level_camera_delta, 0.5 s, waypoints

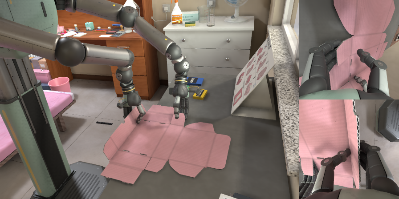R -123 661 963, 14 97 -21, -88 22 41, 0, tips 0 -3 141, 23 11 147, 0 12 146, -23 13 145. L 73 644 954, -15 79 -59, -34 -60 -72, 40, tips 0 30 145, 23 -28 147, 0 -28 146, -23 -24 146. Base. Camera 1439, -5 49 87, 100 10 0

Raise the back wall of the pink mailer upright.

R499499499500499500500t500511494i500486494m500488495r500496498 L500500500500500500501t500500500i500500500m500500500r500496501 B500500500
